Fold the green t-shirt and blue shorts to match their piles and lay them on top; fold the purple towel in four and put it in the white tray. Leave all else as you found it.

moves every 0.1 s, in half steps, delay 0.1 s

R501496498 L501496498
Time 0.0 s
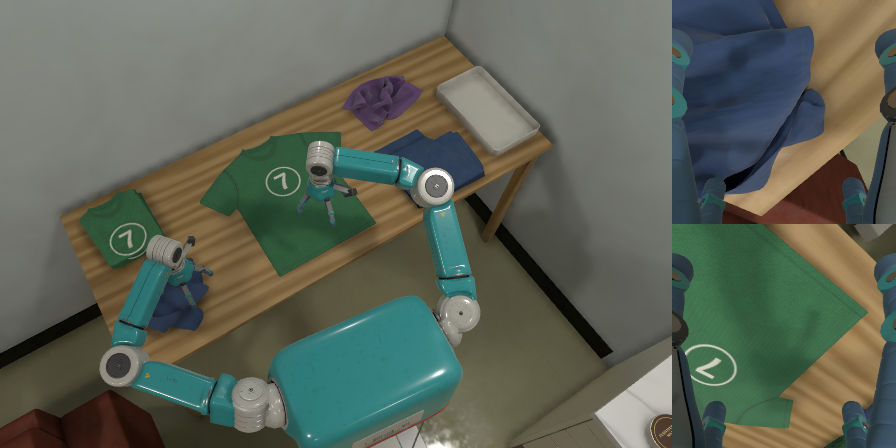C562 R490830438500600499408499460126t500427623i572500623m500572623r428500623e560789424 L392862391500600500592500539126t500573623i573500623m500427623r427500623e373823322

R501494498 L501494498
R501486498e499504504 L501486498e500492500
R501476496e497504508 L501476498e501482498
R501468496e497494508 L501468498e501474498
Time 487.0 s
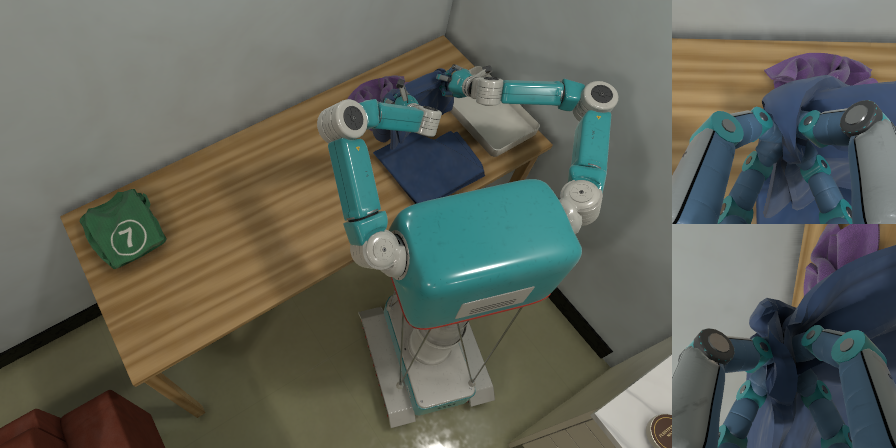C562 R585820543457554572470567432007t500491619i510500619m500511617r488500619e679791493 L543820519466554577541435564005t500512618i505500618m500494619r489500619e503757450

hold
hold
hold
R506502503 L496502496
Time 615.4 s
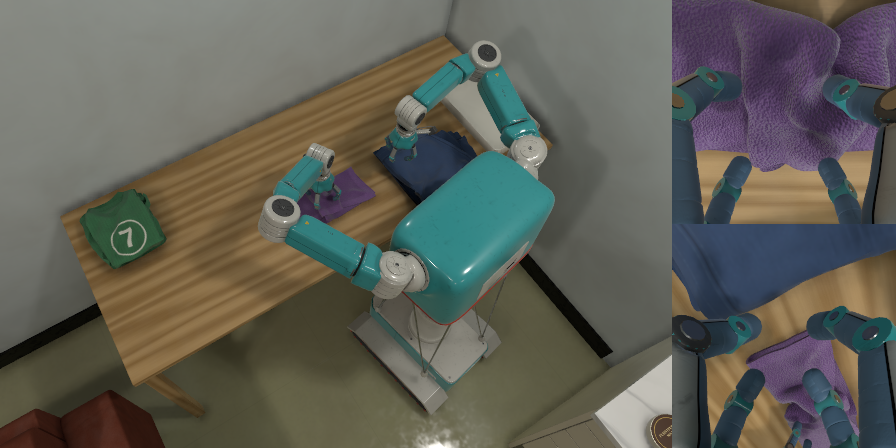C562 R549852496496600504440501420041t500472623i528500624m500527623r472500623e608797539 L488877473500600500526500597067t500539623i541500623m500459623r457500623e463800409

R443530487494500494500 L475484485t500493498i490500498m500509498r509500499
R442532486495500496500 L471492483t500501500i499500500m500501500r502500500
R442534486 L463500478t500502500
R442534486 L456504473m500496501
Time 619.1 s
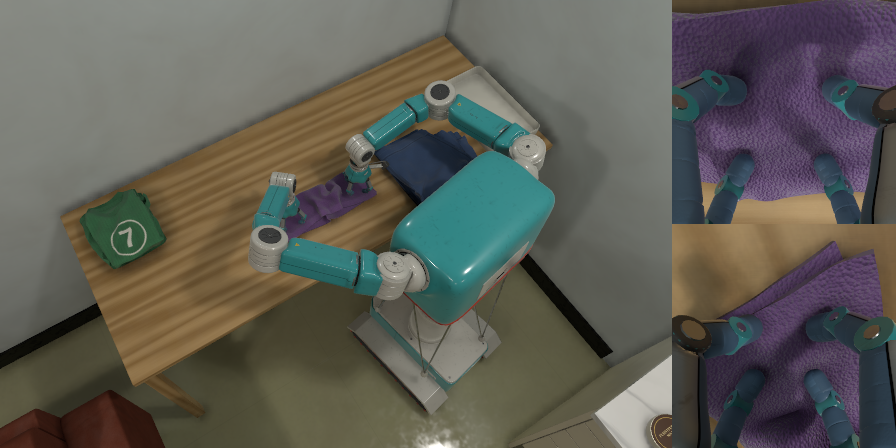C562 R518890490499600500440500420042t500473623i527500623m500529624r472500623e580822523 L461890458500600501526499597065t500539624i538500623m500461623r461500623e456807391

R511504507t500498501i502500501 L487502489m500499501r499500500
R511504507m500500499e506494506 L487502489t500500499
R511504507 L487502489
R513504506m500499500 L487504489
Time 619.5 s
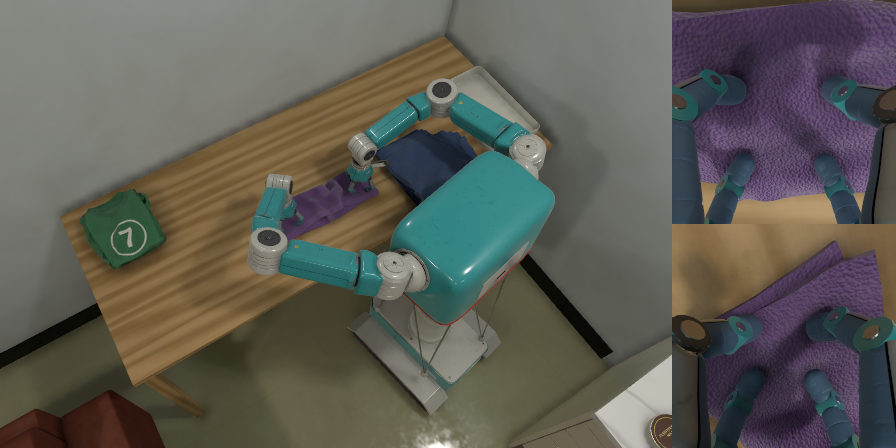C562 R520889491499600500440500420042t500473623i527500623m500528623r472500623e581821525 L459889456500600501526499597064t500539623i539500623m500462623r461500623e456807389

R512504504i502500501 L487504489t500501500i502500501m500498500
R510504505 L488502491
R508504505 L490502492
R507504503i502500501 Lm500497501
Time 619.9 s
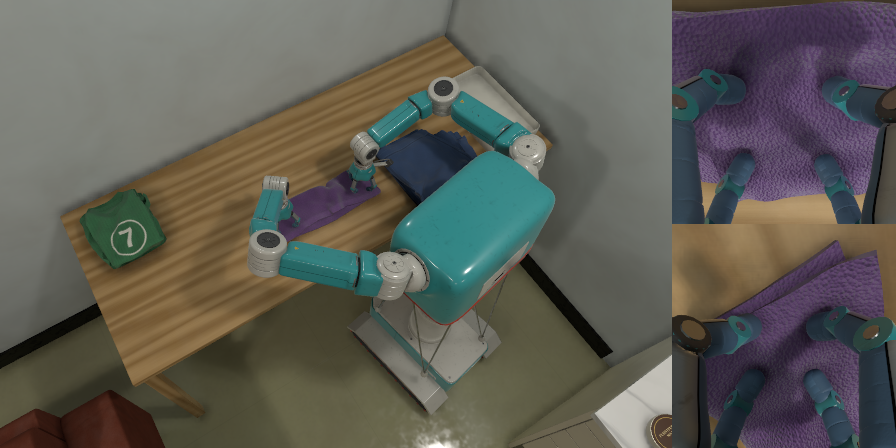C562 R522889492499600500440500420042t500472623i528500623m500528623r472500623e583821526 L456890455500600501526499597064t500539623i539500623m500462623r460500623e456807388

Lr500500499
L498502497
Lm500497500
R504504502 Lt500501501r500500501
hold
R504502502i502500501 Lt500505501i507500500m500492500r496500501
R504496502 L501494497t500516500i517500499m500482499r485500500
R504488502 L501486497t500523498i525500498m500475498r477500499
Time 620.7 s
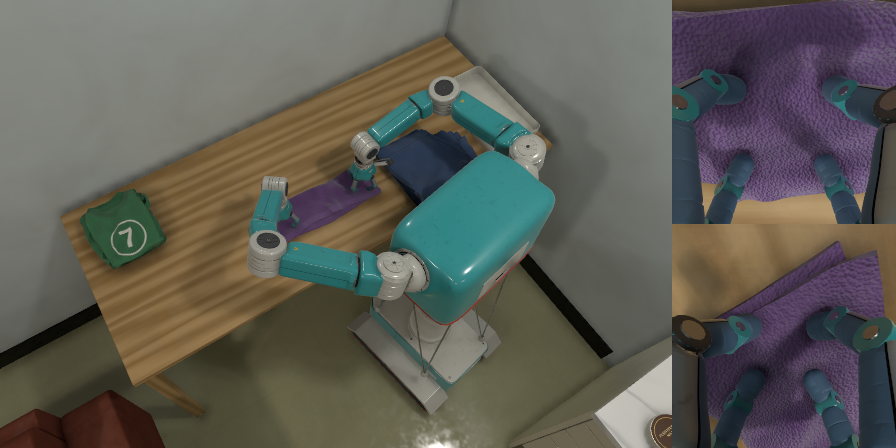C562 R522889492500600500440500420042t500472623i528500623m500528623r472500623e583820526 L456890455500600501526499597066t500540624i540500623m500460623r460500623e456807388

R503474501m500499500 L502472499t500522498i524500498m500475498r477500499
R504460500 L503462501t500508499i512500499m500487499r488500499
R506448499t500501500i499500500 L508460502500508500500t500497501i498500501m500502501r500500499
R511444498i499500499m500501500 L515466505500516500500t500494501i493500501m500508501r505500500
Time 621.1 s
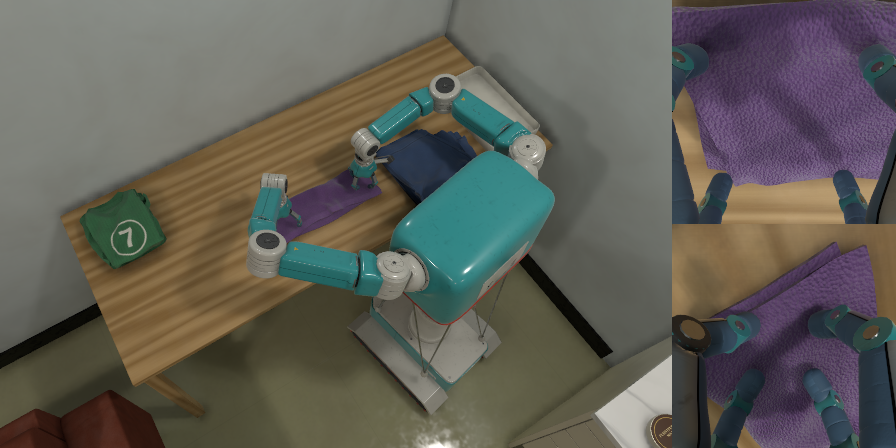C562 R523885492500600500440500420043t500471624i529500624m500527623r472500623e584818527 L456885455500600500526500597115t500563622i564500622m500435622r438500623e456805386

R520440498 L524470513500522500500
R529436494 L535474519500524500500t500498500i496500500e506484517
R537438492 L545478524500526500500
R541442491 L548484525500528500500
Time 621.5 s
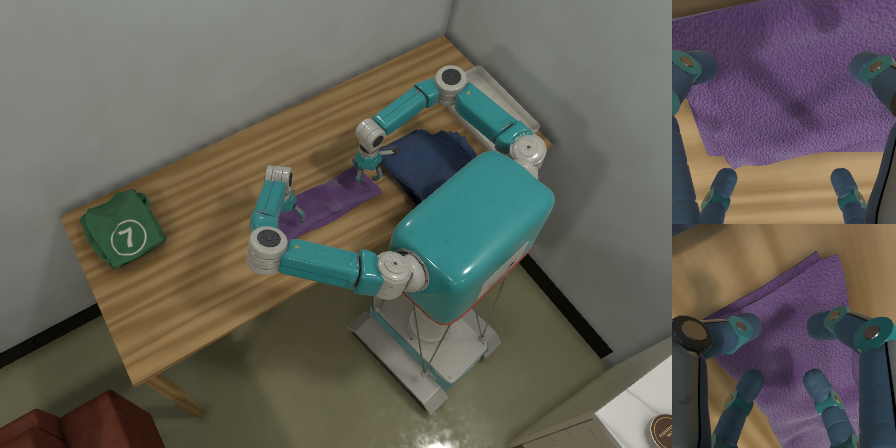C562 R526872492500600500440500420042t500472624i528500623m500528623r472500623e587811530 L460879457500600500540500592102t500557623i558500623m500442623r442500623e457801388

R539444491e526462512 L548488525500528500500
R537448492 L544492523500528500500
R535452493 L541496522500528500500
R536454494 L541498522500528500500
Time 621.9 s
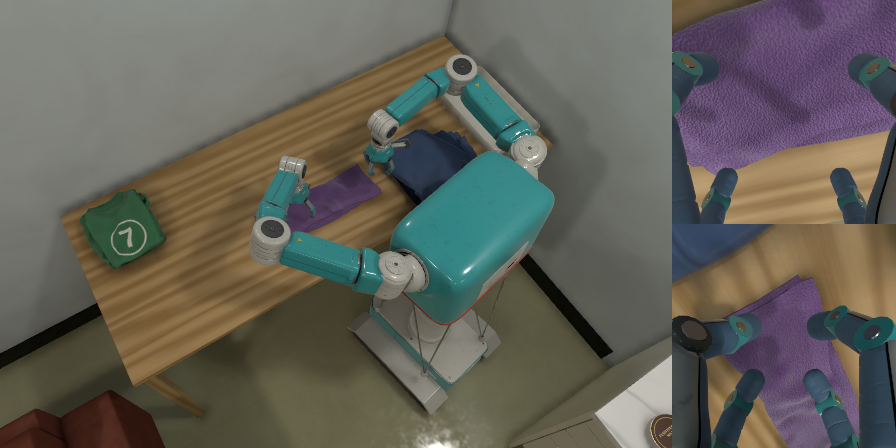C562 R535861490500600500440500420042t500472624i528500623m500528623r472500623e592803532 L470877463500600500558500581101t500557623i557500623m500443623r443500623e458801394

R536456494 L541500522500528500500
R535456493 L541500522501528502500
R534460494 L538502521501528502500
R532464495 L537504519500526500500
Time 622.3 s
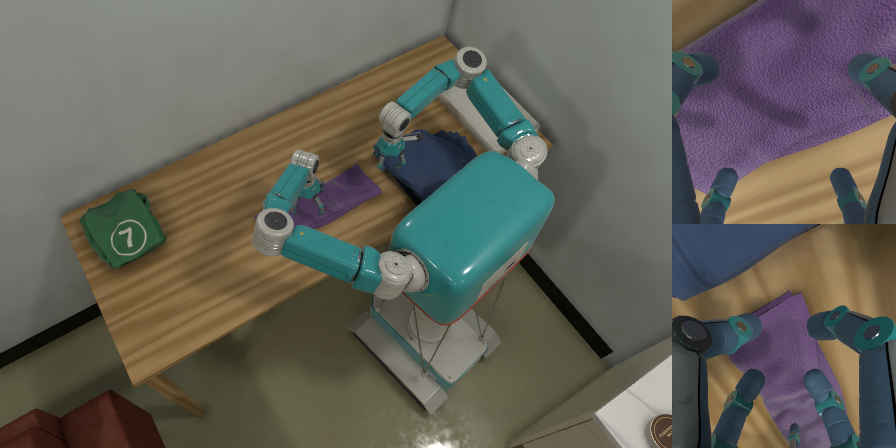C562 R542851489500600500440500420042t500472624i528500623m500528623r472500623e598798534 L479877468500600500574500567101t500557623i557500623m500443623r443500623e460801401

R529472494 L532506518500522500500
R523478495 L526504512502518499500
R517484497 L520504509502512499500e507498515
R512488497 L513502506500508500500
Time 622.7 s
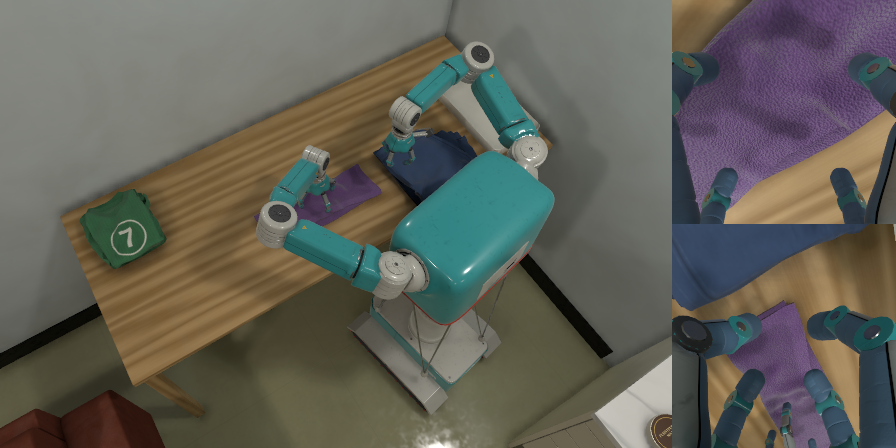C562 R548846488500600500440500420042t500472624i528500623m500528623r472500623e602794536 L486878471500600500584500554101t500557623i557500623m500443623r443500623e461803406

R508492498 L507500503
hold
hold
L502496499
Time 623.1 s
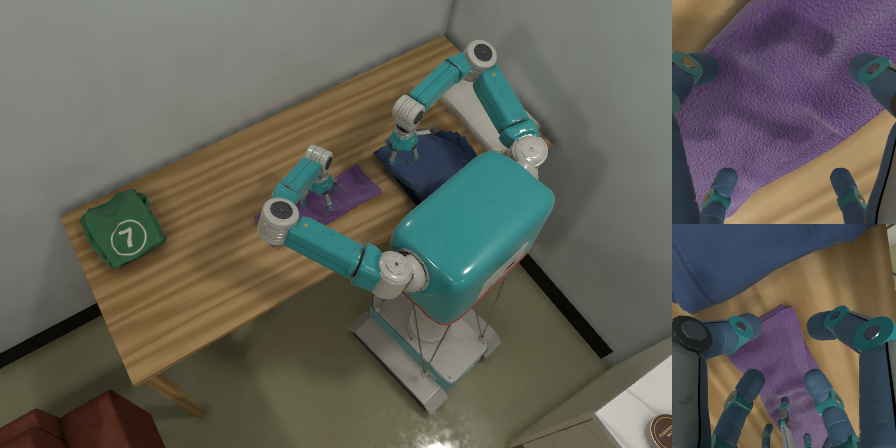C562 R550844488500600500440500420042t500472624i528500623m500528623r472500623e603793536 L487879472500600500586500551101t500557623i557500623m500443623r443500623e462802408

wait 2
Lt500501500i502500500r498500500
Lt500505501i510500499m500496501r488500499
Lt500511501i527500494m500490501r474500494
Lt500512500i530500491m500487500r471500491
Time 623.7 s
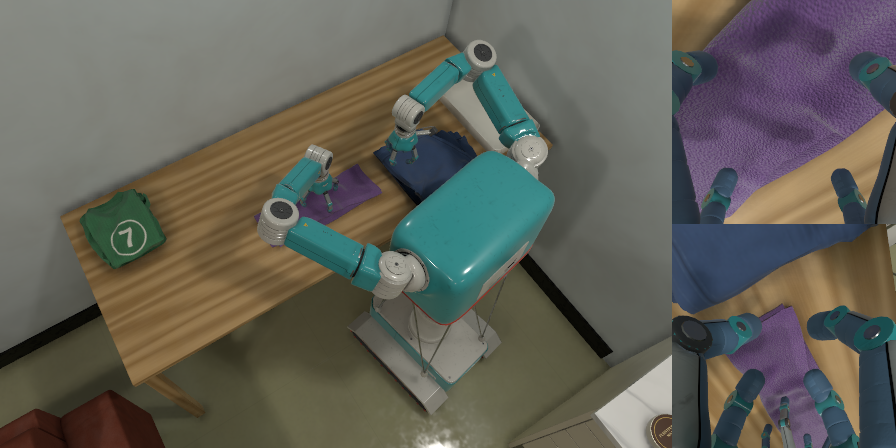C562 R550844488500600500440500420042t500472624i528500623m500528623r472500623e603793536 L487879473500600500586500551103t500558624i560500623m500442623r439500623e462802408

Lt500510499i527500488m500489500r475500488
Li515500490r485500491
Li508500493m500498500r491500493
Lt500501500
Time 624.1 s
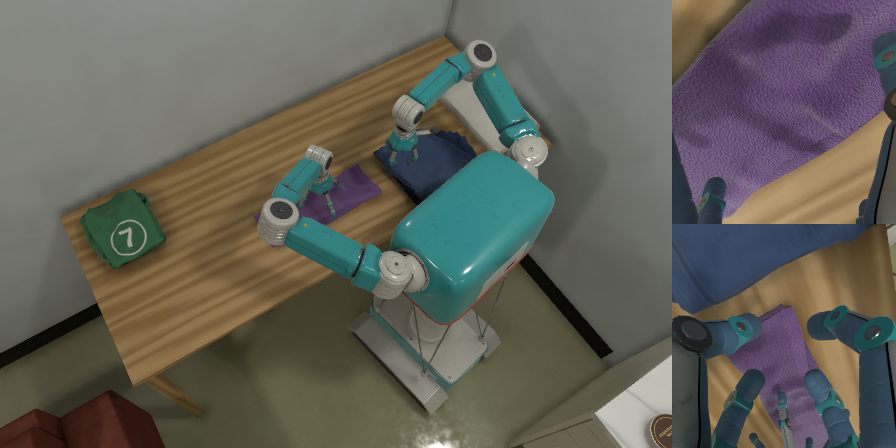C562 R550844488500600500440500420042t500472624i528500623m500528623r472500623e603794536 L487879473500600500586500551126t500572623i592500612m500427623r408500612e462802408

Li503500498
Lt500491500m500509500r499500499
L502500499t500488500m500512500
L502504499t500489499m500510499
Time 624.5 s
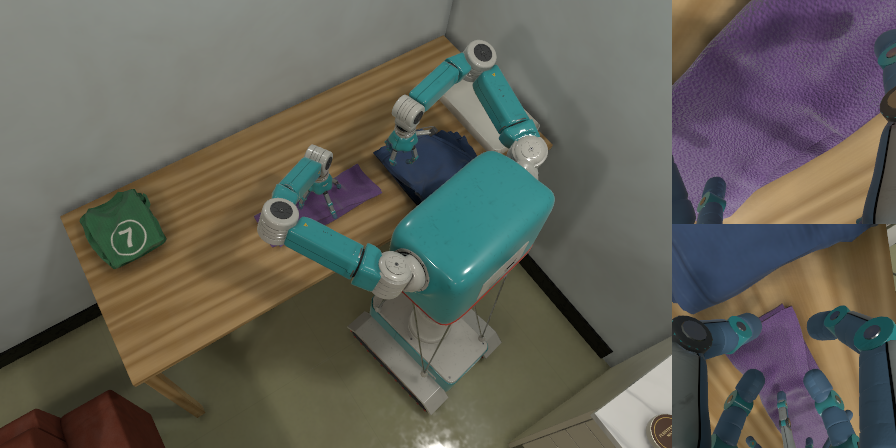C562 R550844488500600500440500420042t500472624i528500623m500528623r472500623e603794536 L487879473500600500586500551126t500570624i597500608m500430624r406500610e462802408

L502506499t500492499m500509499
L500508500t500493500m500510500
L500510500t500494500m500512500
L502510499t500495500m500505500
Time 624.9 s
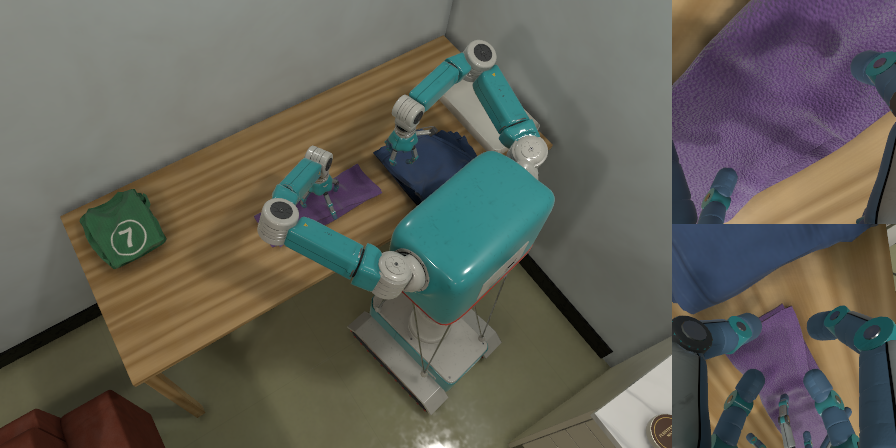C562 R550844488500600500440500420042t500472624i528500623m500528623r472500623e603794536 L487881473500600500586500551100t500557623i597500608m500444623r406500610e462803408

L502510499t500494500m500504500
L502510499t500499501m500505500
L502510499t500489500i498500502m500525496r500500499
L502510499t500498500i499500500m500501500r498500498
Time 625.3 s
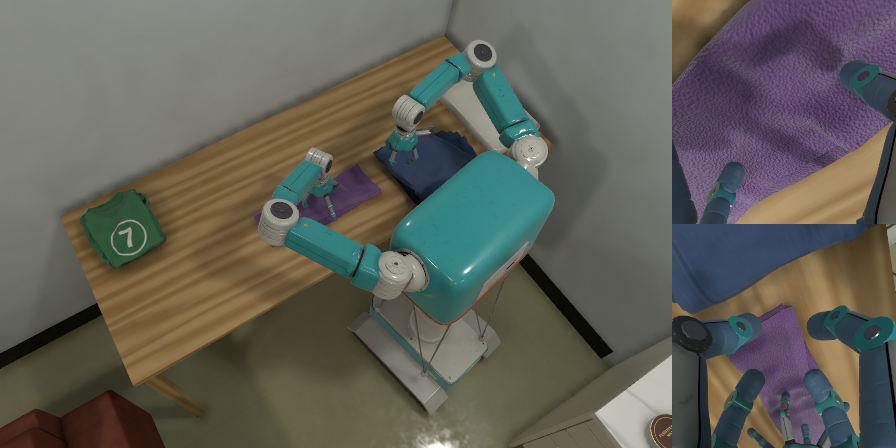C562 R550844488500600500440500420042t500472624i528500623m500528623r472500623e603794536 L488884473500600500586500551087t500551623i597500608m500451623r406500610e462805409

L500508500t500498499m500495500
L500506500t500502500i501500499r498500498
L502504499i503500497r498500498
Li503500497
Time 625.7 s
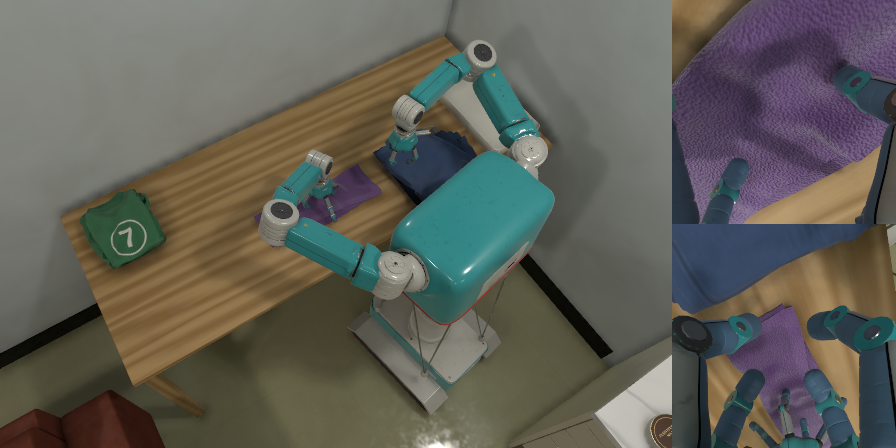C562 R550844488500600500440500420042t500472624i528500623m500528623r472500623e603794536 L488886473500600500586500551080t500547623i593500611m500454623r407500611e462806409

Li503500497r498500498
Li502500498
Li502500498r498500498
Lr495500496
L500500500i502500498
L499504498i502500498
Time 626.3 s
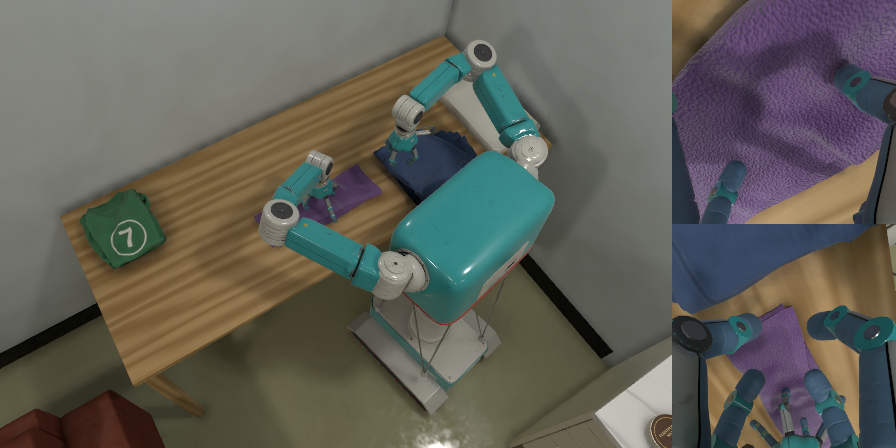C562 R550844488500600500440500420042t500472624i528500623m500528623r472500623e603794536 L488886473500600500586500551082t500548623i592500612m500452623r408500612e462807410

L501508497i502500498
L502512499i502500498
L502512499i502500498
L502510499
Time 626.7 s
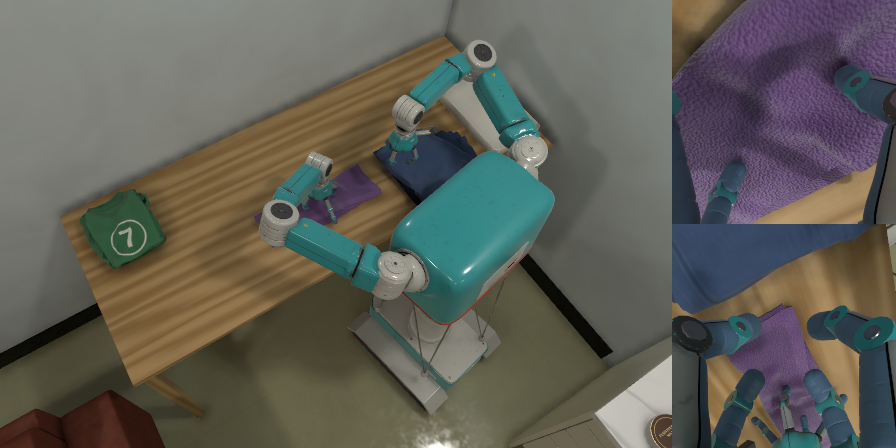C562 R550844488500600500440500420042t500472624i528500623m500528623r472500623e603794536 L488889473500600500586500551082t500548623i591500613m500452623r404500609e462808410

L502506499i504500497
hold
hold
Lt500495500i504500496m500505501
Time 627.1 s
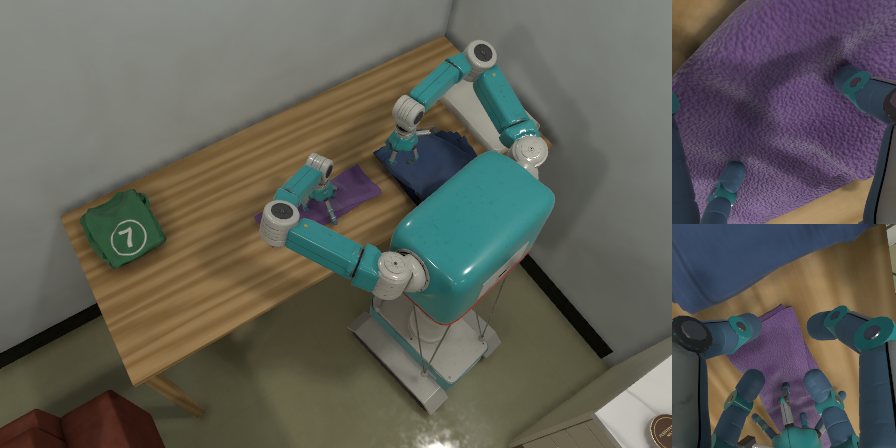C562 R550844488500600500440500420042t500472624i528500623m500528623r472500623e603793536 L488890473500600500586500551082t500547623i592500612m500452623r404500609e462809410

hold
Lm500505500
Lt500495500
Lt500495500m500505500
Lt500495500m500505500
Lt500495500m500505500
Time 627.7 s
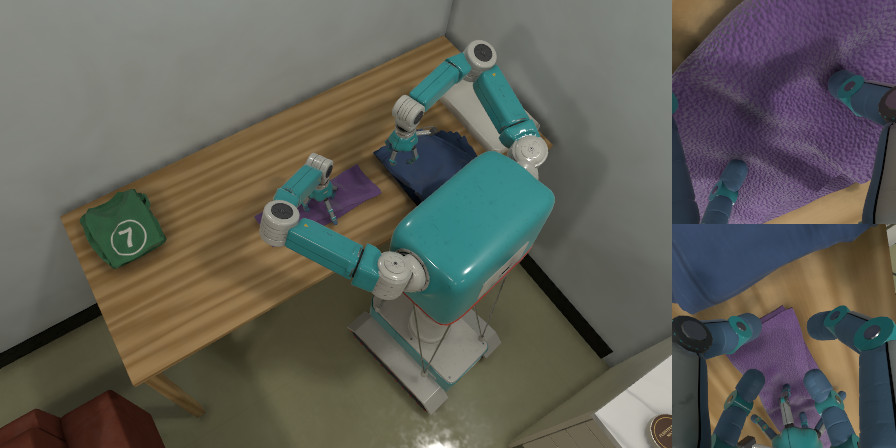C562 R550844488500600500440500420042t500472624i528500623m500528623r472500623e603794536 L488890473500600500586500551075t500542623i592500612m500454623r404500609e462809410

Lt500495500m500505500
Lt500495500m500505500
Lt500495500
Lt500495500m500505501
Lt500494500m500500501
Lt500494500
